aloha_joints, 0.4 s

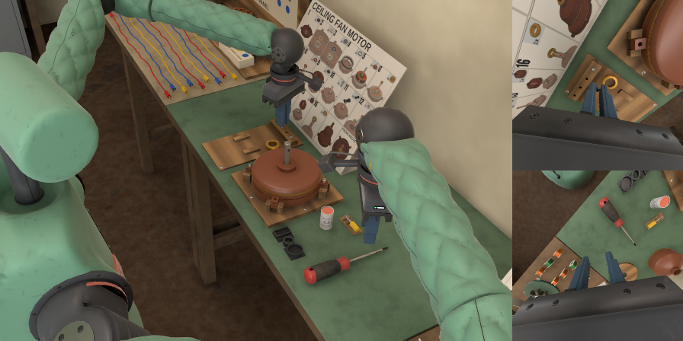R joints 120 54 -100 127 -67 91 -77, 574 -194 199, 0 0 -100, 52 86 0, 30. L joints 118 58 -116 115 102 -82 -16, 691 314 76, 0 0 -100, -93 -37 0, 8. Torso joints 444. Camera 59 -757 963, 35 68 -65, 89 -46 -1
[2.068, 1.017, -2.031, 2.009, 1.783, -1.438, -0.273, 0.07, 2.099, 0.940, -1.740, 2.210, -1.176, 1.594, -1.352, 0.27, 0.444]

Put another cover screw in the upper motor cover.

[2.109, 0.989, -1.958, 2.161, 1.841, -1.472, -0.509, 0.06, 2.097, 0.940, -1.741, 2.209, -1.177, 1.593, -1.352, 0.27, 0.444]
